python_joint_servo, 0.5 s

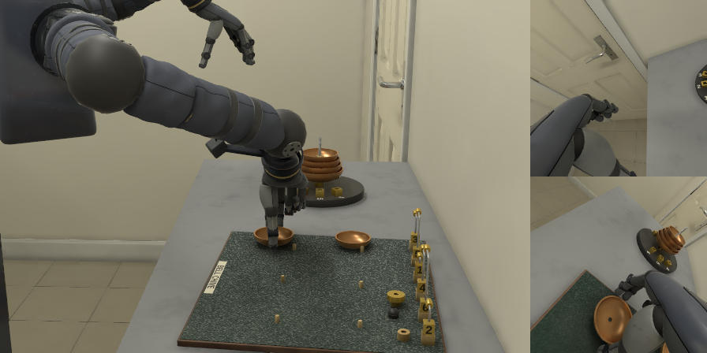R joints 80 103 -104 118 116 -45 -63, 335 -392 32, 0 0 -100, 51 86 0, 74, tips 14 2 125, 24 91 125, 7 91 126, -10 40 66, -22 39 60. L joints 94 39 -74 123 66 -98 78, 484 105 247, 0 0 -100, -100 0 0, 96, tips 15 12 123, 21 -106 124, 4 -106 125, -13 -107 122, -28 -104 102. Torso joints 699. Base. Camera -248 -1460 491, 45 85 -29, 88 -47 0
right.servo_j([1.399, 1.800, -1.813, 2.058, 2.023, -0.790, -1.106])
right.gripper.move(0.074)
right.move_thumb(0.014, 0.002, 0.125)
right.move_index(0.024, 0.091, 0.125)
right.move_middle(0.007, 0.091, 0.126)
right.move_ring(-0.010, 0.040, 0.066)
right.move_little(-0.022, 0.039, 0.060)
left.servo_j([1.646, 0.681, -1.297, 2.140, 1.148, -1.713, 1.368])
left.gripper.move(0.096)
left.move_thumb(0.015, 0.012, 0.123)
left.move_index(0.021, -0.106, 0.124)
left.move_middle(0.004, -0.106, 0.125)
left.move_ring(-0.013, -0.107, 0.122)
left.move_little(-0.028, -0.104, 0.102)
torso.move(0.699)
base.move(0.000, 0.000, 0.000)

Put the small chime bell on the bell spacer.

right.servo_j([1.396, 1.797, -1.818, 2.055, 2.023, -0.782, -1.111])
right.gripper.move(0.056)
right.move_thumb(0.015, 0.013, 0.125)
right.move_index(0.024, 0.079, 0.125)
right.move_middle(0.007, 0.079, 0.126)
right.move_little(-0.021, 0.039, 0.060)
